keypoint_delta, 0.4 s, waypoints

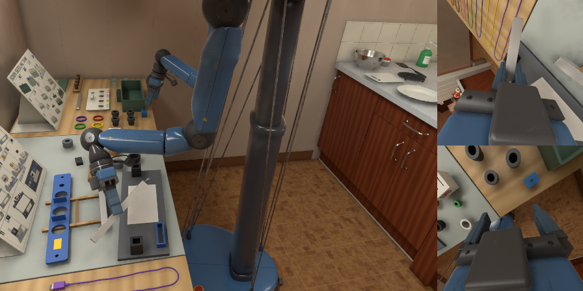R -274 685 1517, -26 97 -4, 15 8 99, 94. L -242 692 733, 40 70 -59, -36 71 61, 19. Base. Camera 813, 4 52 85, 100 -8 0

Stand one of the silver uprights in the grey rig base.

R500500500 L510501499513472472487499493 B500500500
